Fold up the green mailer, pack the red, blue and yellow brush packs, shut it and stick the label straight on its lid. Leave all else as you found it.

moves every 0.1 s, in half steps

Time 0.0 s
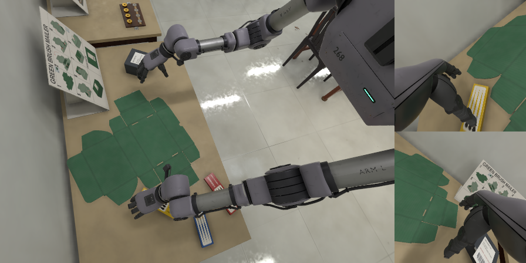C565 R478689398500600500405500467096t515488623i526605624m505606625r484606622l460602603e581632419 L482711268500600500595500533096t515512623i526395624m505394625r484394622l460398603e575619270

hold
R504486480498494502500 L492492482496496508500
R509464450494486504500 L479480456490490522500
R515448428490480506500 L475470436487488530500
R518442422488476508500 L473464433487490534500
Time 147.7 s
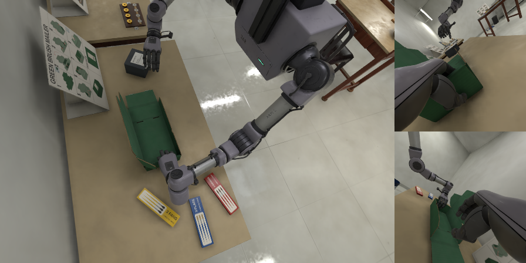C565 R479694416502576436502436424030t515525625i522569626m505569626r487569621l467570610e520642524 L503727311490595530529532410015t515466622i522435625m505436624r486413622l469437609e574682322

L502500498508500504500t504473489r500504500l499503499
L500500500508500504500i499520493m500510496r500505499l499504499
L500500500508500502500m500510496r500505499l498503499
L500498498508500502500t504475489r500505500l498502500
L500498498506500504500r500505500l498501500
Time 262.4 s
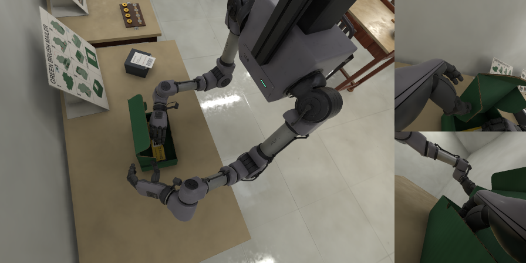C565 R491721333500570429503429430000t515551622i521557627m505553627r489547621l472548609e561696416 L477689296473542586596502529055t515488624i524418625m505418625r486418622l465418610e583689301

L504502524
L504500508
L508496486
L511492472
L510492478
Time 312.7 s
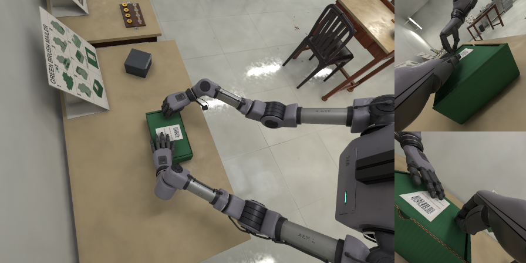C565 R497712362459589480421454459000t515548621i521553626m505549623r489551621l471552609e606667348 L498725316494595530513530406027t555396574i530359599m505349604r480357599l456380588e576675251

R508520498 L550522505i499502502r500499500
R508522498 L550522507m500517515r501500500
L550520507i500501501m500517514r500500499
L548518505m500516514r500499499
L548518507i500501500
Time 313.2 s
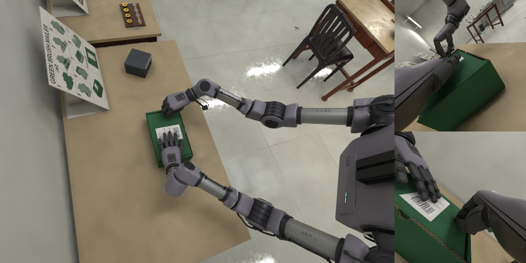C565 R497712362458589480421454459000t515548621i521553626m505549623r489551621l471552609e606666348 L507725318495596529515529405027t555396574i530359600m505349604r480355597l456380588e585680253

L542518499i500500499m500515513l500501501
L532516485m500514513l500498497
L523516474i500498499m500514512r500499499
L517514468m500514512r500499498
L505512468i500499499
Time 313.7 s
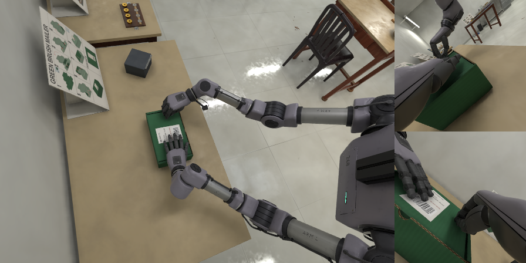C565 R497712362458589480421454459000t515548621i521553626m505549624r489551621l471552609e606666348 L512725315495596527514528405028t555396574i530357598m505348603r480355598l456380589e591684252

L485512474m500514512
L470512479m500513512r500499499
L462512479
L462512479r500499498
L462510481m500513512r500498496
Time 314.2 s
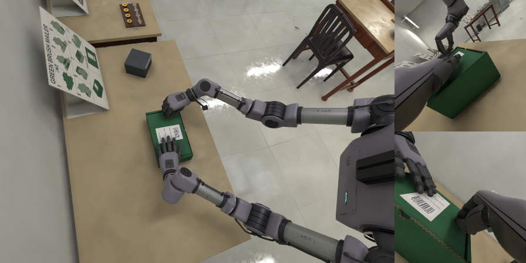C565 R497712362458589480421454459000t515549621i521553626m505549624r489551621l471552609e606666348 L503725311495596527512528405028t555396574i530357597m505348603r480356598l456380588e583680249

L468510493m500513512r500499499
L478510508
L488510524m500512512r500498497
L493512534m500511511r500498497
L493510536
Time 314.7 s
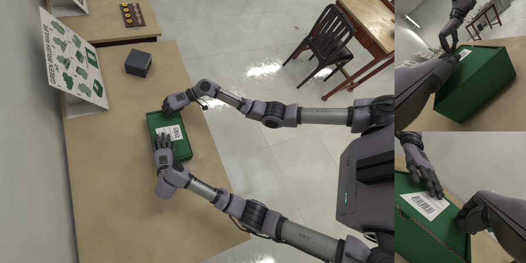C565 R497712362458589480421454459000t515549621i521553626m505549624r489551621l471552609e606666348 L498725316495596528513528405028t555396574i530357597m505348604r480355598l456380588e576674252

L495510534r500498498
L507512530
L526512521m500510509r500498497
L542514513m500510509r500500499
L548514511m500509508r500501501
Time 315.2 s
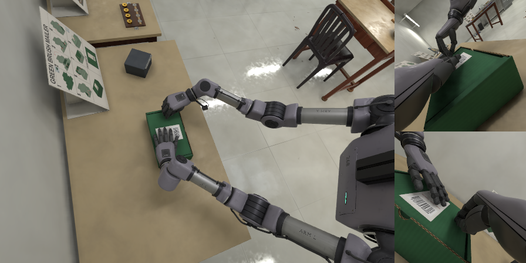C565 R497712362458589480421454459000t515549621i521553626m505549623r489551621l471552609e606666348 L501724322495596527514528405028t555396574i530357597m505349604r480354596l456380588e577673256

L548514511m500508508r500502502
L550514511m500508507
L540512513m500507507
L520512518
L506512518m500507507
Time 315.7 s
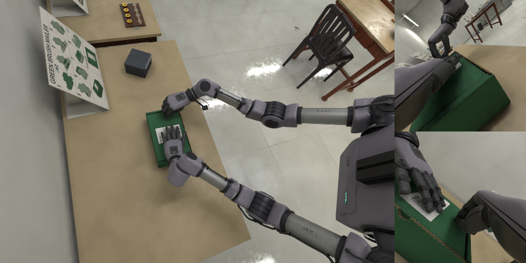C565 R497712362458589480421454459000t515549621i521553626m505549623r489551621l471552609e606666348 L508725326496596527514527405028t555396574i530357597m505348603r480356598l456380588e585677259

Ll500501501
Lm500507507l500498497
hold
hold
L500508496492504506500
L494506492488510518500
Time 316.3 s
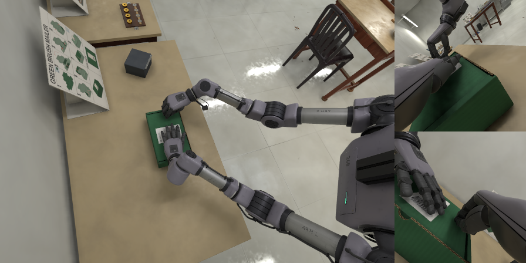C565 R497712362458589480421454459000t515549621i521553626m505549623r489551621l471552609e606666348 L508725327494596526512527404028t555396574i530357597m505347603r480356598l456380589e584676260

L494508486488512520500m500506507
L502510476490508512500m500506506
L511510468
L515510464m500506506
L515512464i500501502m500507507
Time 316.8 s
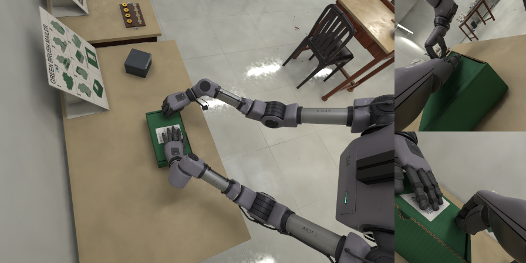C565 R497712362458589480421454459000t515549621i521553626m505549624r489551621l471552609e606666348 L507725322485596523504524403029t555396574i530356596m505347602r480356598l456380588e587679258

L513512464
L513512464
L515512464i500501501
L513510470
hold
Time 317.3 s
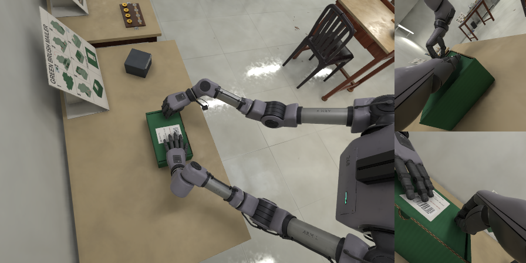C565 R497712362458589480421454459000t515549621i521553626m505549624r489551621l471552609e606666348 L509725315485596524504525403030t555396574i531355595m505346601r480356598l456380588e591683253

Li500503503
L504510494i499504504m500508509
Li499504505
R508504496 L506492492
R508472496 L506460490
R518442514t504521489i499482492m500494497r500502500l500502500 L509440470i500503503
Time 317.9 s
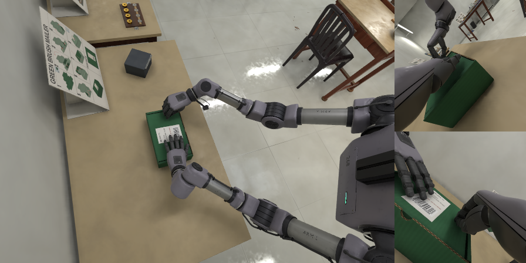C565 R498711361460589480421455459000t515548621i521553626m505549625r489551621l471552609e607668348 L510722313486596523504523403026t555396574i530359599m505352608r480356598l456380588e591683253

R535426547t502502498i500500499m500507500r499509501l498509501 L509436436i500499499m500499499
R551436571t500478503i501514500m500516501r498520501l496519501 L514450408i500498497m500494494
R562438577t500474503i502522500m500520501r499516500l497515500 L518454394m500494493
R562438577t500475503i502516500m500513500r499508499 L518456394
R560436579t500487501i501508499m500510500r499507499l499507499 L514454394
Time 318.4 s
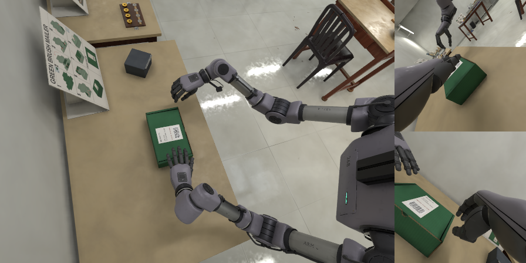C565 R511693378459589480421455460031t515525624i523572626m505568625r487569622l467570610e616672358 L514707291485596522504522403028t555396574i530357597m505348603r480356598l456380588e593689237

R543452559i500502499m500506500 L512464420m500499499
R523476530 L507482458
hold
hold
hold
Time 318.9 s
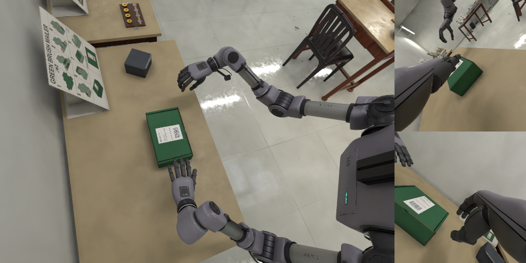C565 R517686386460589480421455459040t515519625i523574625m505574625r487575621l466575609e620671365 L515703280486597522504522403029t555396574i530357597m505347602r480356598l456380588e592690226

hold
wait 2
R498500502
L498500498
hold
hold
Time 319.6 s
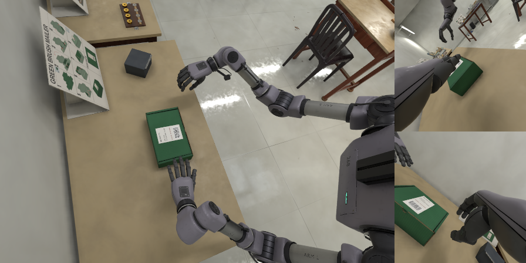C565 R516686386460589480421455459040t515519625i523574625m505574625r487575621l466575609e620670365 L515703280486597521504522403029t555396574i530357597m505347602r480356598l456380588e592690225

hold
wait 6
R498500500
hold
hold
hold
